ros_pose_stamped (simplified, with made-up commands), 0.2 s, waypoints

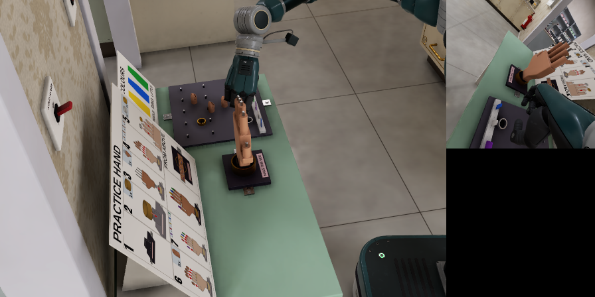R 552 -123 56, 13 0 -99, 11 99 1, 17, tips 17 24 106, 17 69 107, 6 43 74, -10 40 66, -22 40 59. Base. Camera 527 902 905, 6 -72 -69, -100 -3 -6
pose: {position: {x: 0.5524, y: -0.1230, z: 0.0558}, orientation: {x: 0.057, y: 0.996, z: 0.004, w: 0.066}}
gripper: {position: 0.0171}
thumb: {thumb_x: 0.0170, thumb_y: 0.0242, thumb_z: 0.1060}
index: {index_x: 0.0171, index_y: 0.0693, index_z: 0.1074}
middle: {middle_x: 0.0060, middle_y: 0.0432, middle_z: 0.0741}
ring: {ring_x: -0.0099, ring_y: 0.0405, ring_z: 0.0661}
little: {little_x: -0.0216, little_y: 0.0396, little_z: 0.0591}
base: {forward: 0.0000, left: 0.0000, turn_left: 0.000}

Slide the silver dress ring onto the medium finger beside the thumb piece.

pose: {position: {x: 0.5517, y: -0.1367, z: 0.0342}, orientation: {x: -0.022, y: 0.997, z: 0.004, w: 0.072}}
gripper: {position: 0.0170}
thumb: {thumb_x: 0.0170, thumb_y: 0.0247, thumb_z: 0.1060}
index: {index_x: 0.0169, index_y: 0.0688, index_z: 0.1076}
middle: {middle_x: 0.0057, middle_y: 0.0433, middle_z: 0.0741}
ring: {ring_x: -0.0099, ring_y: 0.0406, ring_z: 0.0661}
little: {little_x: -0.0214, little_y: 0.0395, little_z: 0.0588}
base: {forward: 0.0001, left: 0.0001, turn_left: 0.000}
